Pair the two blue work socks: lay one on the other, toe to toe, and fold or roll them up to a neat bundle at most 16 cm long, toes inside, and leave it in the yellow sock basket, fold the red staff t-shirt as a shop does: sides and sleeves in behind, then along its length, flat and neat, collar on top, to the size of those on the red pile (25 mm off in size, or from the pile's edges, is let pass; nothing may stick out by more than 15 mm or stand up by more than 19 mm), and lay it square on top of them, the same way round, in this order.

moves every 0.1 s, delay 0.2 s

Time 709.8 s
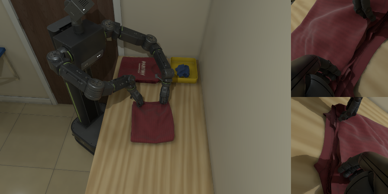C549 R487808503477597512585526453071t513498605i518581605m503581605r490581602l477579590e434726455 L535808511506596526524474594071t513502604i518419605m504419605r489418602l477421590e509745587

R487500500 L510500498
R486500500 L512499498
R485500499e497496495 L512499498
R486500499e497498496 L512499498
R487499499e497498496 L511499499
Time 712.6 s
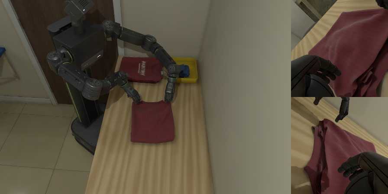C549 R484800502500600500587500452071t513498605i518581605m503581605r490581602l477579590e433722453 L542800508500600500525500597071t513502604i518419605m504419605r490418602l477421590e508746590

R499502500499502498500i500499500m500499500l500498501 L499501498498501500500t500497500i500501500m500501500l500502501
R500504500497504496500t500506500i500494500m500493500r500494500l500492502 L500504497496501501500t500491500i500507500m500507500r500506500l500506502
R500507500496506494500t500511500i500489500m500488500r500489500l500487501 L500507495494502501500t500487500i500512500m500512500r500511500
R501508501495507492500t500511500i500489500m500488500r500489500l500495500 L501508495492503502500t499493500i500511500m500512500r500511500l500505501
R500510501495507492500t500510500i500489500m500489500r500489500l500497499e513501517 L501509494492504502500t499495500i500505500m500505500r500504500l500504500
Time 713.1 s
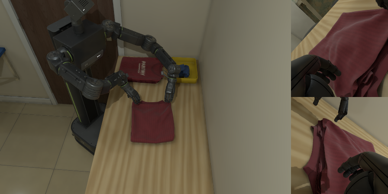C549 R484801502502600498586497449064t513501605i518577606m503577605r490578602l477573592e434723454 L543801507499600497526503597061t513497604i518424605m504423605r490421602l477425592e508747589

R500511500495507492500t500508500i500495500m500495500r500495500l500498500e518490523 L500510494492504502500t500497500r500504500
R500511499496506494500t500503500i500495500m500496500r500495500e518489525 L500511495493503502500t501488500i500505500m500502500
R500511499497505495500t500503500e514493521 L500511497495502501500t500498500i500502500m500501500
R500512500i500497500e508501513 L499513498t500489498i500507499m500505499
R499513500t501512498i500493499m500496499e503508506 L498514499t500505500i500498500m500501500
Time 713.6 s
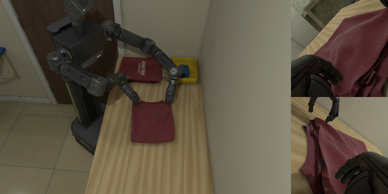C549 R485806502513599491579484441039t513513605i518564606m503564605r490565602l477566592e440722463 L543806504495599486530515594039t513484604i518434605m504432605r490431602l477430592e506751585

R499515500499500500500t500503500i500498500m500499500r500498500l500498500e500515503 L498515499
R498516500t500499500i500502500r500500499l499500500e498518501 L499515500t500507501
R499514500m500502500l500501500e497516499 L499513500m500499500
R499510500m500501500r500501500l500501500e497512498 L499510500
R500506498e497510498
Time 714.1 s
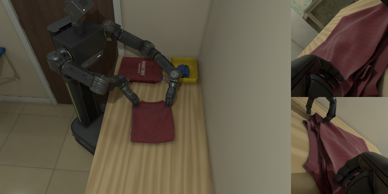C549 R485812502514598489579483441034t513516605i518563605m503563605r490564602l477565592e440727464 L543812504495599485531516594043t513489604i518432605m504433605r490432602l477430592e504754582

R501503498e496508496 L498502499
R503502496t500499500m500501501e496508496 L498502498
R504502495e495507494 L498502497m499499501
hold
R502503497t500502500
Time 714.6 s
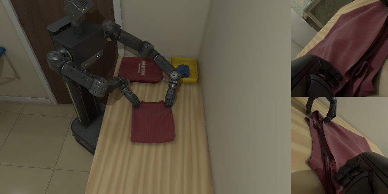C549 R486813502514599489579483441037t513513604i518563605m503563605r490564602l477566592e439730463 L543813504496599485531516594044t512489604i518432605m504433605r490432602l477430592e504754580

Rt500503500
Rt500504500m500502500 Li500501500m500499500
Rt500505500 Lt500498500
hold
Rt501506500m500502501 Lm500498500
Rt501506500 Lt501497500
R500503498499499499500t501506500i500495500m500496500r500495500l500496500 L498502499499500501500t500494500i500505500m500504500r500505500l500504500
R500503498498497497500t500506500m500495500 L498502499496500502500
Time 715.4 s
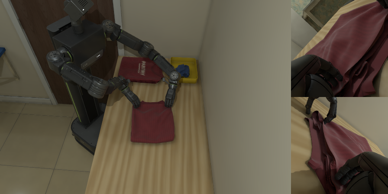C549 R486813501513599490579483441038t512513605i518564605m503564605r490564602l477566592e438730462 L543813504496599485531515594045t512490604i518433605m503432605r490432602l477430592e504754580

R500503497497494496500i500495500m500495500r500495500l500496500 L498502498494499502500i500505500m500505500r500505500l500504500
R500504497497492495500t500506500i500495500m500495500r500495500l500495500 L498503498492498502500t500495500i500505500m500505500r500505500l500504500
R501504497497492495500i500495500m500495500r500495500 L499503498492498502500i500505500m500505500r500506500l500504500
Rt500505500i500494500m500495500r500495500l500495500 Li500506500m500505500r500506500l500504500
Rt500505500i500494500m500495500r500495500l500495500 Lt501495500i500506500m500505500r500506500l500504500
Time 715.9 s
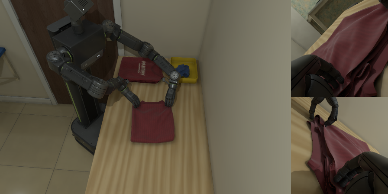C549 R487813501519598488582478448027t513518605i518556606m503558605r490556602l477559592e438730462 L543813503494597478529523593035t512487604i518440606m503439605r490439602l477436592e503756581

R500504498t500505500i500494500m500495500r500495500l500495500 L498505499499500501500t500495500i500506500m500505500r500506500l500505500
Rt499506500i500494500m500494500r500495500l500495500 Li500506500m500505500r500506500l500505500
Rt499506500i500493500m500494500r500495500l500495500 Lt500495500i500506500m500505500r500506500l500505500
Rt499506500i500493500m500494500r500494500l500495500 L498504499t501495500i500506500m500505500r500506499l500505500
Rt500506500i500492499m500499500r500494500l500494500 Lt501494500i500507500m500505500r500506499l500505500
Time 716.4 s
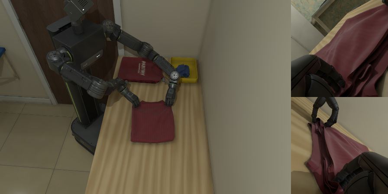C549 R487813500521597488583476450012t513525605i518548606m503551606r490548602l477550592e438730461 L543813503493597476528525593023t512483604i518449606m503446605r489449603l477444592e503756581

Rt500506499i500491497r500494500l500494500 Lt500494500i500507499m500506500r500506500l500506500
Rt500507499m500500499r500494499l500494500 Lt500495500i500508499m500506500r500505500l500506500
Rt500508499i499497499r500493499l500494500 Lt500494500i500508498m500507499r500505500l500506500
Rt500506499r500497499 Lt500493500i500508498m500503499r500506499l500506500
Rt501511497i498493498m500498500r501496498l501499500 Lt500493500r500506500l501506500
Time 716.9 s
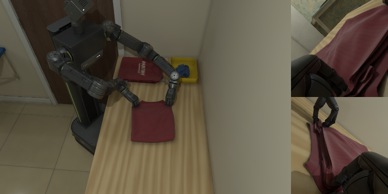C549 R487813500521597487583475450007t513528605i519544606m503549605r489543603l476542592e438730462 L543813502493597475528526592014t513479605i518456606m503451606r489455603l476452592e503756581

Rt502521492i498487495m500494499r502494498 Lt500492499m501501499r500505500l501506500
Rt504529486i498482492m501492497r502494497 Lt500494499i499503499m501502499
Rm501492497l500499500 Lt501483495i499508497m501506498
Ri499482492 Lt502474490i498513494m500508497
Rr500496498 Lt503470487i498516492m500509496
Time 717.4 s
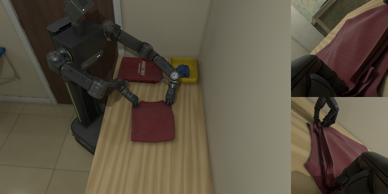C549 R487813500521597487583475450002t512531605i518544606m504546604r490542602l477541592e438730462 L543813503493597475528526592007t513475605i518459605m504452605r489460603l477460592e503757581

R498500500500499501500t503528487r500497498 L499500500
R499495499501499502500 L500495500501499500500r502505497
R499489498502498503500 L499488498502498500500
R499483498502497503500e498481492 L498482497503498499500
R499478498502497503500 L497478496503498499500r500502499e507488508
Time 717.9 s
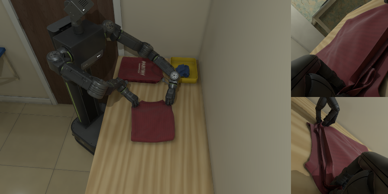C549 R487812500519597488584477451001t513531605i518544606m504545604r489541602l477540592e437729461 L543812502493597476527525593001t513471604i517458605m503457604r490462602l477460592e503756582

R499477498502497503500 L497477497502497499500
R499479498502497504500 L498478497502498499500
R499482498502497503500 L498481497502498500500
R499487498 L498487497r501502499
R498493498501499501500
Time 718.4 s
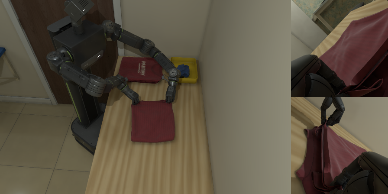C549 R487803499515599492587483454001t513531605i518544606m504545604r489541601l477540592e436720457 L543803501495598479525521595001t513471604i517458605m503457604r490463601l477460592e506752586

hold
R499499500
Lr500501499
hold
hold
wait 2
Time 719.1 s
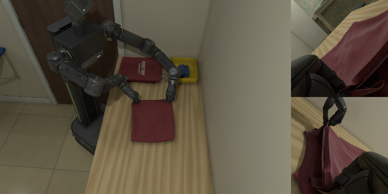C549 R487802499514599493588484455001t513531605i518544606m504545604r489541601l477540592e435719456 L543802500495598480524521595001t513471604i517458605m503457604r490462601l477460592e506751586

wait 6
R499501497500501501500 L498500497501500499500
R500503493501502502500 L497502494502500499500
R501505489502504503500 L497504490503500499500
R501506487502505503500 L496506488504500499500
R501507489502505503500 L496507488504500498500
R500508492502505504500e500501500 L497507491505499498500
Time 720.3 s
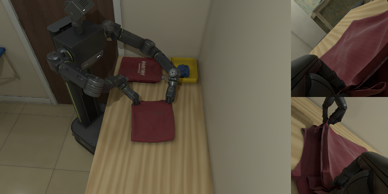C549 R488803496511599494586487451001t513531605i518544606m504545604r489541601l477540592e434719455 L542803498495598483524518595001t513471604i517458605m503457604r490463601l477460592e506751583

R500510495502506504500 L497510494505500498500
R500513498502507504500 L498513498506500498500
R500515499502508504500 L498515499507500498500
R499514499502507503500 L499513499507500498500
R499510499502505502500 L498509499
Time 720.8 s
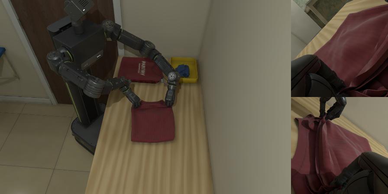C549 R488808494505600496582494443001t512531605i518544606m504545604r489541601l477540592e435722456 L542808496498600491524510596001t513471604i517458605m503457603r490463601l477460592e505751577

L498504499503500499500
hold
L499501501
hold
hold
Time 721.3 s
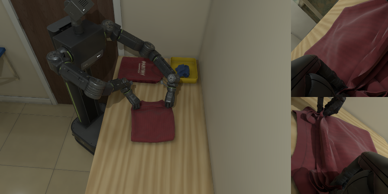C549 R488811494503600498580497440001t512531605i518544606m504545604r490541601l477540592e435724456 L542810495499600495525505597001t513471604i517458605m503457603r490463601l477460592e505751575

hold
R499499501500501500500r501499499 L499500503t503474489m501504499
R499498503500503500500t502517493i499492497m499502500r500506501l498506501 L499499505t501484494i500506497m500496501r499492502l498494501
R498497505500504500500t501495499i500513501m499516502r499520502l497518502 L499498508t500505500i501486502m500484503r498481503l497479502
R498496506500505500500t500479500i500525500m499523501r500528501l499528500 L499498509t499520501i500476501m500475502r498472502l499473501
R498496506500505500500t500474500i499524499l501522500 L499497508t499524501i499474500m500478501r500473499l502475499
R498496505500505500500i499518498m500513499l502515498 L499497507t500518500i499477497m500480499r502483498
Rt500491500r500505499l502508498 L499497505t500507499i500490498l502493498
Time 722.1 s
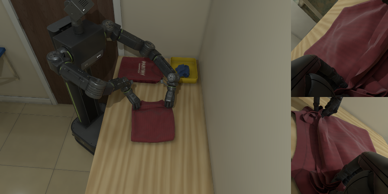C549 R488810495502600498577497436028t513521605i519559607m503563606r489563603l474561594e436725458 L542810498499600495525505597028t513481605i518442607m504439606r488441604l475437594e506751578

Rt500498500i500503500 Li500498499m500497499
Lm500503500r500499500
R499500500
Rm500500501
hold
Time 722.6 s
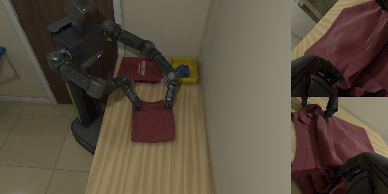C549 R488809496502600498574497433052t512507604i518571606m503572605r490571602l477573592e437725458 L542810499499600495525505597052t512493604i517429605m503428605r490428602l477427592e506751580

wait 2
R499498499503500503500 L498498498505500498500
R500498498507500507500e498494496 L497497497511500497500
R501497496511500511500 L497496495517500495500
R501497496513500513500 L496496495520500495500
R501497497512500512500 L497496496519500495500
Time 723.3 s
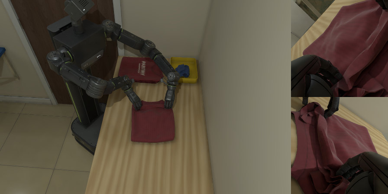C549 R488809496497600502574503433052t512507604i518571606m503572606r490571602l477573591e436724457 L542809499501600503525497597051t512493604i517429605m503429605r490428602l477427592e506748577

R500497498509500510500 L498496497515500496500
R498498501506500506500 L499497501509500497500
R496499504 L500498505
R493499508 L501499510
R490499512 L502499514
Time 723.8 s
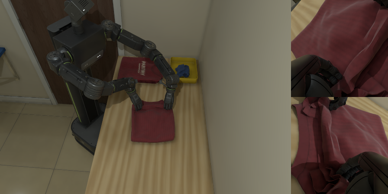C549 R488809496483597516572524435052t512507604i518571606m503572606r490571602l477573591e434723455 L542808498506597524524475594051t512493604i517429605m503429605r490428602l477427592e507744570

R487499515 L503500518
R486500516 L503499519e504497514
R486500515 L504500520
R487500514 L503499518
R488500512e504499505 L502499515
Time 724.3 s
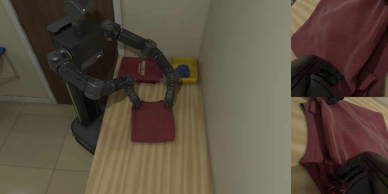C549 R484808501482597516572524435052t512507604i518571606m503572606r490571602l477573591e435724456 L543808505506597525524475594051t512493604i517429605m503429605r490428602l477427592e508744576

R491500508e504499505 L501499510
R496499503499500499500e502497502 L499498504499500500500
R500497498497500497500e501498501 L498497498497500501500
R504495493495499495500 L497495493493500502500
R507493489493498493500 L496494490490500503500
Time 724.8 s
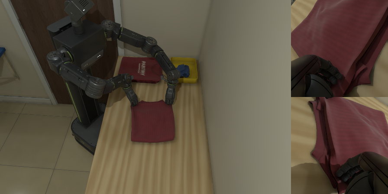C549 R480809505483597516572523435052t512507604i518571606m503572606r490571602l477573591e436723457 L544808509506597524524475594051t512493604i517429605m503429605r490428602l477427592e509744580

R509492487492498491500 L495493487487500503500
R510492486491498490500 L494492486486500503500
R509493487492499490500 L495492487487500503500
R508494489493499492500 L495494489489500503500
R505496492 L496495492
